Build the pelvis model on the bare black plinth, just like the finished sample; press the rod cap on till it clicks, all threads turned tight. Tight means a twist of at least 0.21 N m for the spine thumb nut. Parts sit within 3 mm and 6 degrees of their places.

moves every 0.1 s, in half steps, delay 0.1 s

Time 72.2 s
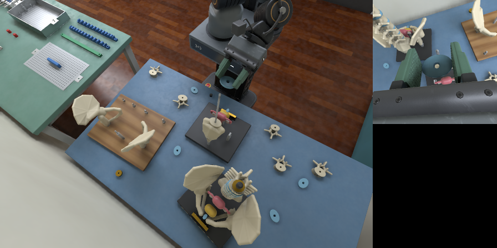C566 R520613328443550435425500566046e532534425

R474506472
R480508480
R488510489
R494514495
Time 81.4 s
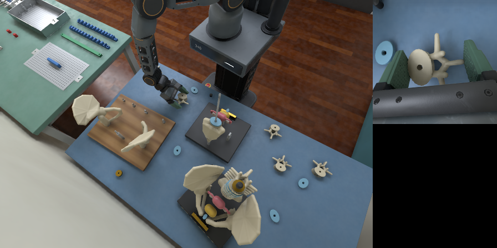C566 R481709373565571472461500408080e464590396

R517388454504504496500
R521386441504506496500
R522384436504506496500
R524386436503506497500
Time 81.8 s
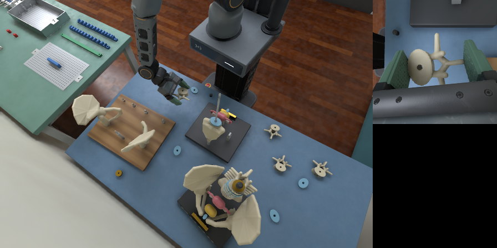C566 R485682362566570472458504410080e479566395

R527386436500506497500
R527384436499508499500
R526384438499508499500
R527386439499508499500
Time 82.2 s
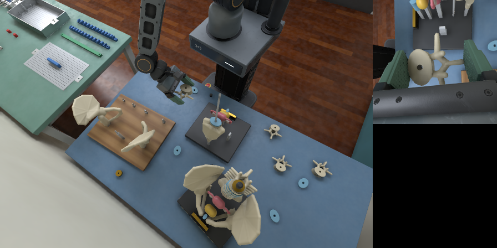C566 R490660350565570470453505412080e492554397

R530384439497510500500
R533384441496510502500
R536384441495510503500
R543392445496510502500
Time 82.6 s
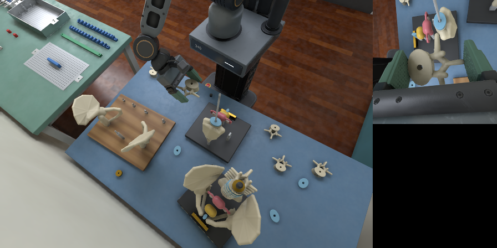C566 R496635337562570464447503415080e506543403

R552406450496508502500
R553432461497506503500
R549462474
R533484487500500500500
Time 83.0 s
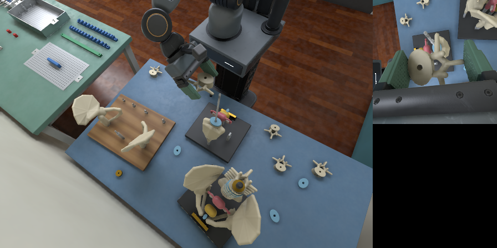C566 R507615326558571459442500418080e517538410

R514496494
hold
hold
hold
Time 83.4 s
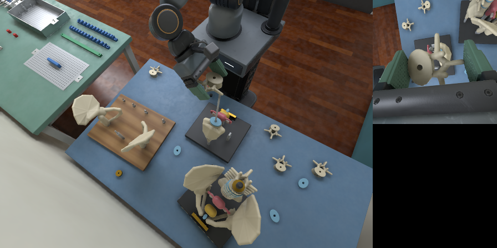C566 R512613324558571459442500418080e519538411

R510500485
R519502469
R521506468
R514508475
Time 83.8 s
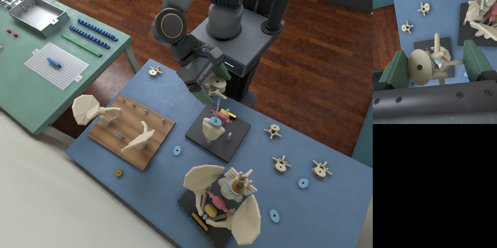C566 R514613320558571459442500418080e519538409

R506512487
R502516494
R501520499
R500530500
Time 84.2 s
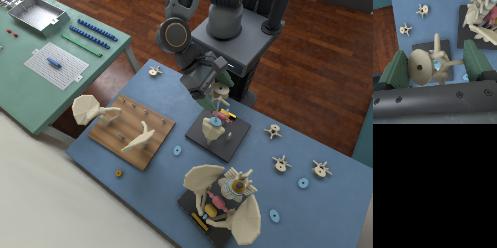C566 R516617317558571459442500418080e518540405

R500552500
R500574500
R500584500
R500588500
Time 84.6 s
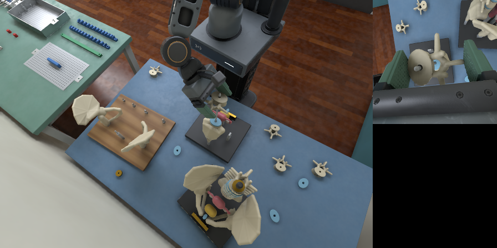C566 R516629317558571459442500418080e516542401

R499588499
R500588500
R500588500
R500586500
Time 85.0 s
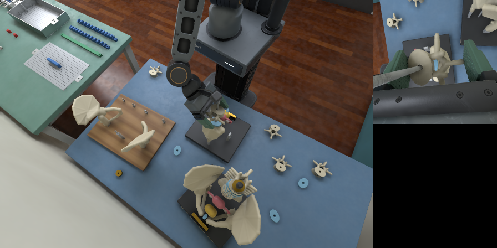C566 R516649317558571459442500418080e511548390

R499568499
R500550500
R500532500
R500520500
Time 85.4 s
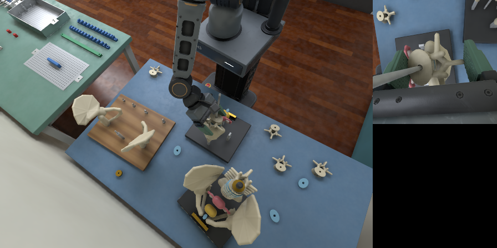C566 R516663317557571459442500418080e507556382

hold
R500502500
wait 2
R501500499497500500510
hold
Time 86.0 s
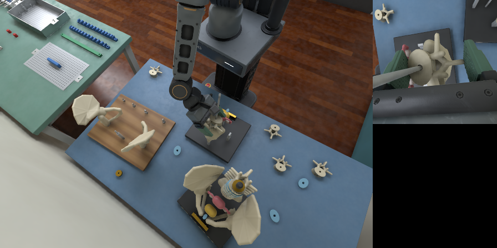C566 R516664317557571459442500418080e506558381

R500500500500500500500
hold
hold
hold
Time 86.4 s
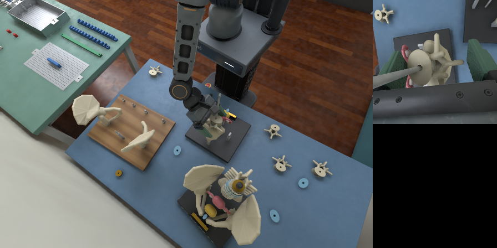C566 R516664317558571459442500418090e506558381

R493492505
R481478512
R469464523501500501500
R465456530503500500500
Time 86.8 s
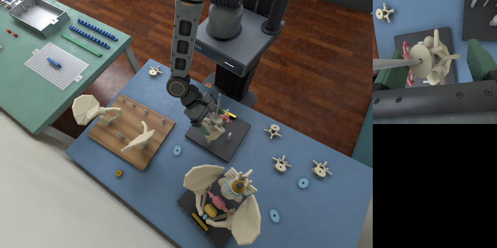C566 R513661319557571459442500419090e506556383

R460472548502500494500
R458508575502500489500
R459542595500502484500
R469566598496506483500
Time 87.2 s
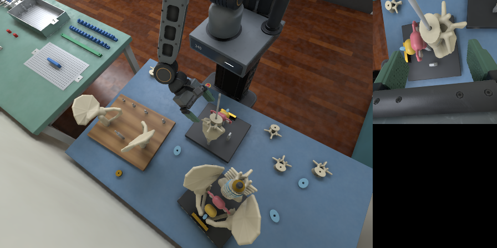C566 R504658332561568460442504419090e502552390

R478578598495508485500
R480582598494510486500
R482582599494512489500
R485582602492514491500
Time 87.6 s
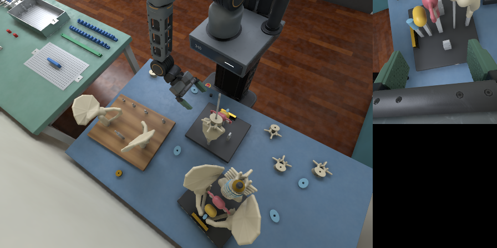C566 R499675354565559452437507423090e485562392

R490582601490516494500
R490582601490518496500
R495580599491520498500
R498574592492520501500
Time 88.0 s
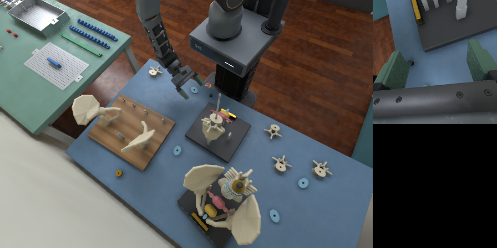C566 R497695379560551438426504432090e461585408

R503560575493518505500
R505544555498516506500
R503528532502510504500
R501512514
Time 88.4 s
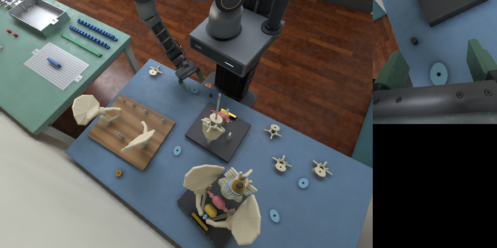C566 R498705391551550430419500441090e454597425

hold
hold
R499500499500500500500
R497512500500502500461
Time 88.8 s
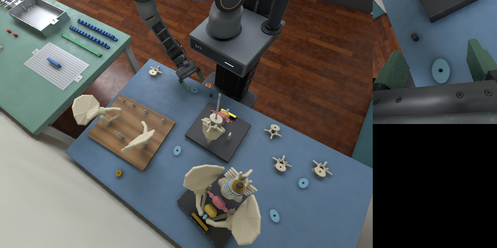C566 R498705392551550430419500441090e454597426

R494536500500508500500
R494548500500508500500
R497544500
R499530501
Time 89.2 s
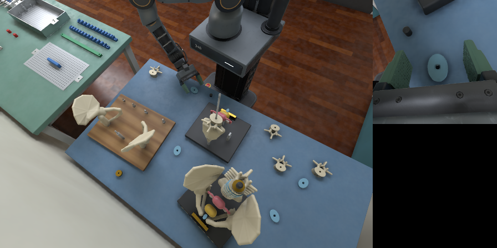C566 R497713392548550428417500445074e452604427

hold
R500502500
hold
hold
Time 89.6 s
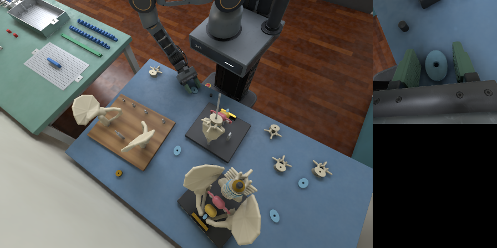C566 R497715392548550428417500445051e452608427

R500500500500500500460
R500500500500500500460
R500500500500500500460
hold
R500500500500500500460
R500500500500500500463
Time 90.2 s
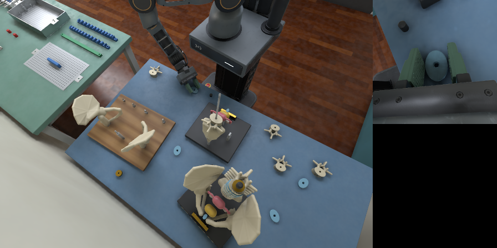C566 R497715392548550428417500445033e452608427

hold
hold
R500488500
R501468501
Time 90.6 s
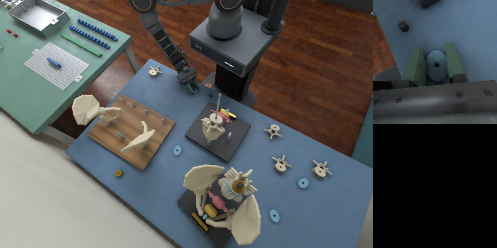C566 R497715392548550428417500445032e452608427

R494442492496494499500
R481420473490484496500
R473406452490472491500
R475402432492460488500
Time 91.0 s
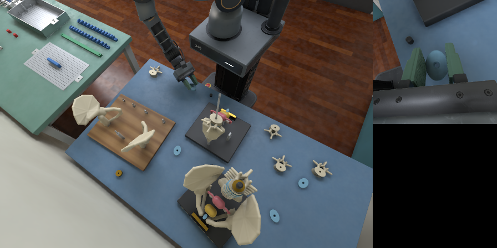C566 R494701388554547430421499438032e454596424

R484398422498464487500
R504394420502480491500
R519390424504490496500
R525388426504494498500
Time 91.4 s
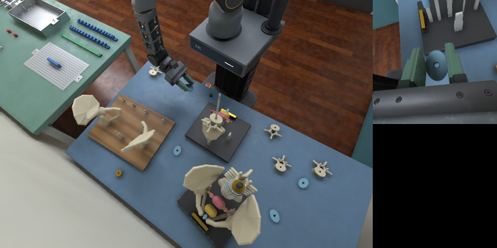C566 R492679372571542443436504423032e465576406

R525388423503492500500
R525388423501490501500
R527390425501490501500
R528390426500492503500
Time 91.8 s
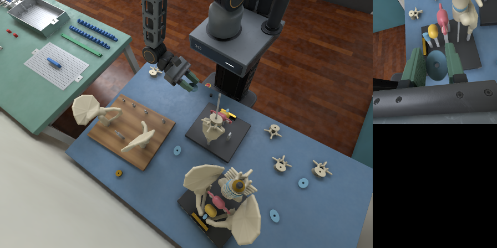C566 R498655355573545449441505420032e485556401

R528388426500496506500
R531386429500498506500
R533390433498500506500
R532398437498500506500
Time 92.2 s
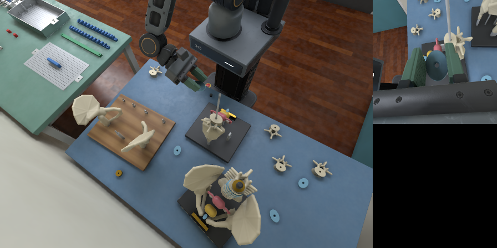C566 R504630339573548451443503418032e504544404

R527414449498500506500
R519438463
R511462478499502501500
R505484491
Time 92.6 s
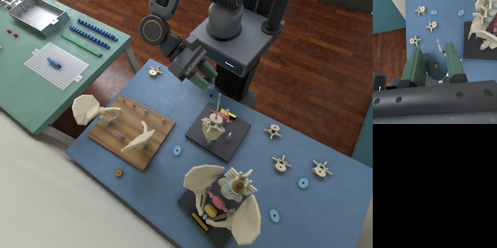C566 R510613329571550450443500418032e515539410

hold
hold
hold
hold
R519502485
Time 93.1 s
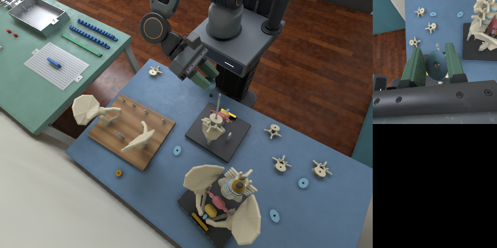C566 R510613329571550450442500418032e515539410

R535502470
R536504468
R528504477
R518508486
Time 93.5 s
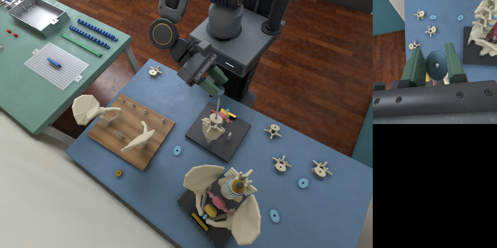C566 R517614323571550450442500418032e516539408

R509514492
R505520497
R501526499
R500548500
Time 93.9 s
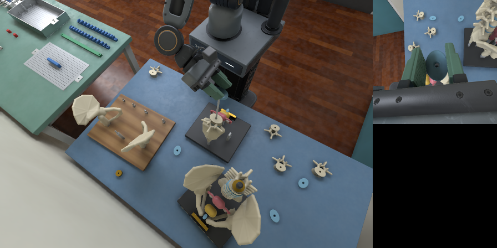C566 R519617322571550450442500418032e516540406

R500572497
R499586499
R501592499
R500594497
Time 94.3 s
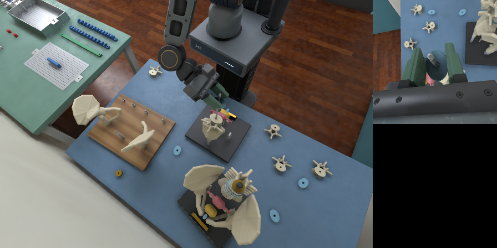C566 R519633322571550450442500418032e511544398

R500590497
R500584497
R500572497
R500552497499502501500
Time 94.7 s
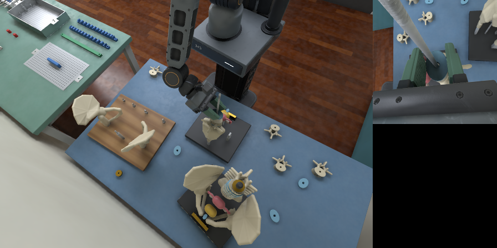C566 R519654322571550451443500418032e504555385

R500528497
R500510497
hold
hold
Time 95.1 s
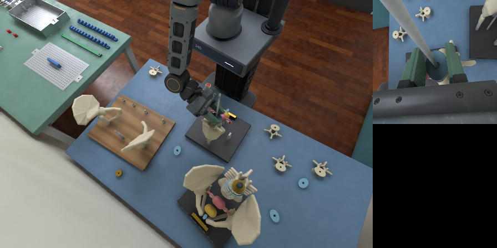C566 R519658322570550450442500419032e503558383

R500502497500500500534
R500500497
hold
hold
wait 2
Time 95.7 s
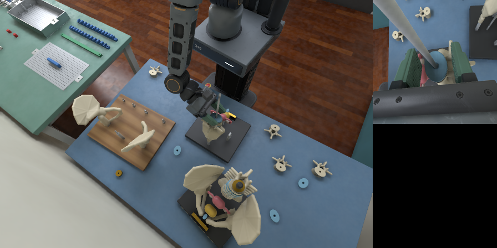C566 R519658322570550450442500418051e503558383

hold
hold
R491494508
R476484518
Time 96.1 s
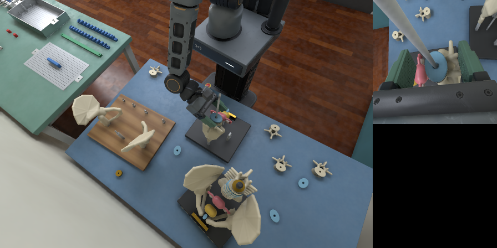C566 R518658322570551450442500418066e503558383

R462474531
R451468540500498500500
R441484557500486503500
R430512582500470506500
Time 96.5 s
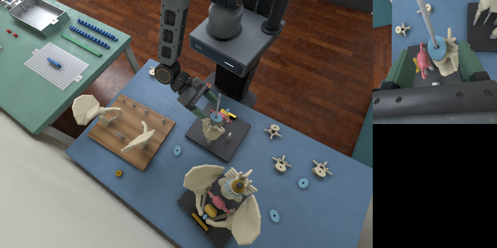C566 R509652330571551451443499417066e500554389

R425540599502458504500
R424556607502452504500
R426566608502450504500
R426566608503450503500
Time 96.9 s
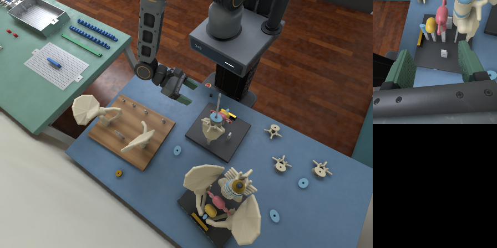C566 R493661351581553475471498404066e487560392

R427566609503450503500
R426566608501452501500
R424566609501452501500
R426566608503452500500
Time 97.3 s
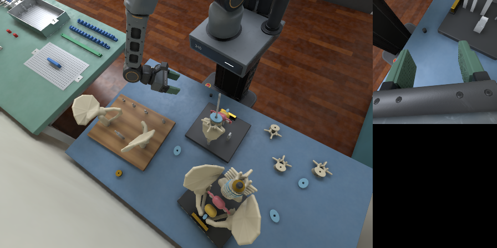C566 R477675374584554505507498400066e473573395

R424566609503450500500
R424566607503452500500
R423564608503452500500
R423564608503452500500
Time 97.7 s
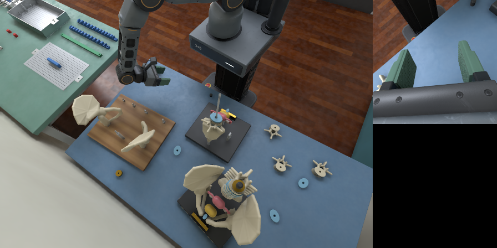C566 R461689398577553534541499409066e463588399

R424562604504454498500
R427558598504456498500
R438548582504462498500
R455536559503472500500
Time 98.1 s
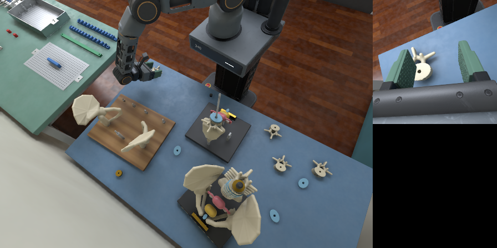C566 R444701420563551558568500426066e457603406

R472522534501482499500
R488510513
hold
R500500500
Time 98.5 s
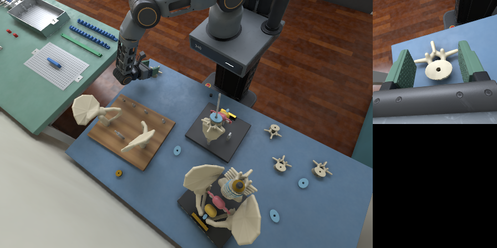C566 R440705426558550565575499434066e455610408

hold
R500512500499498501500
R499534499
R499544499
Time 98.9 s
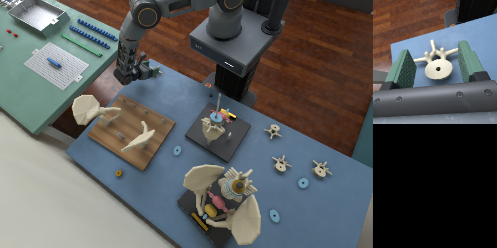C566 R439707426556551565576500435066e455610408

R500540500
R500528500
hold
hold
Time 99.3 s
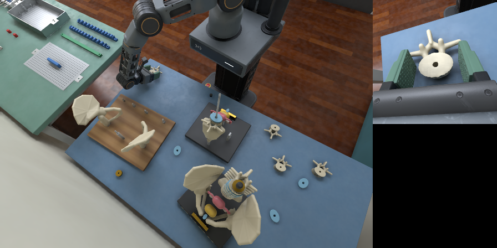C566 R439715426557550565576500435066e456618408

hold
R500500500500500500460
R500500500500500500460
R500500500500500500460
hold
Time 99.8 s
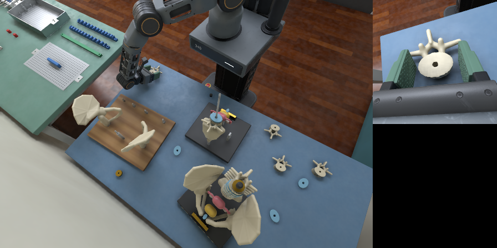C566 R439715426556550565576500435060e456619408

R500500500500500500460
R500500500500500500460
R500500500500500500490
R500500500500500500490
R500488500500500500490
